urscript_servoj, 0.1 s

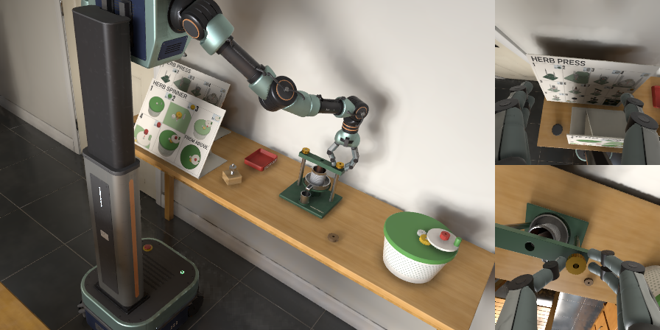R joints 24 44 46 40 -81 41, 451 -629 971, 0 0 -100, 34 -94 0, 31, tips 0 -25 145, 12 23 146, -12 24 146. L joints -3 10 139 7 -106 100, 442 259 1162, 50 2 -87, 5 -100 0, 126, tips 0 75 145, 12 -74 147, -12 -74 147. Torso joints 930. Base. Camera -927 -1119 1862, 70 46 -55, 60 -79 10
servoj([0.4134, 0.7699, 0.8104, 0.6981, -1.4062, 0.7188]) # right
rq_move(193) # right
set_thumb([0.000, -0.025, 0.145]) # right
set_index([0.012, 0.023, 0.146]) # right
set_middle([-0.012, 0.024, 0.146]) # right
servoj([-0.0562, 0.1711, 2.4316, 0.1245, -1.8465, 1.7390]) # left
rq_move(0) # left
set_thumb([0.000, 0.075, 0.145]) # left
set_index([0.012, -0.074, 0.147]) # left
set_middle([-0.012, -0.074, 0.147]) # left
set_torso([0.930])
set_base([0.000, 0.000, 0.0000])

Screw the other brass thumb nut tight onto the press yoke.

servoj([0.4069, 0.7721, 0.8137, 0.7026, -1.3984, 0.2129]) # right
rq_move(195) # right
set_thumb([0.000, -0.023, 0.145]) # right
set_middle([-0.012, 0.024, 0.147]) # right
servoj([-0.0557, 0.1678, 2.4314, 0.1216, -1.8472, 1.7363]) # left
set_base([0.000, 0.000, -0.0003])
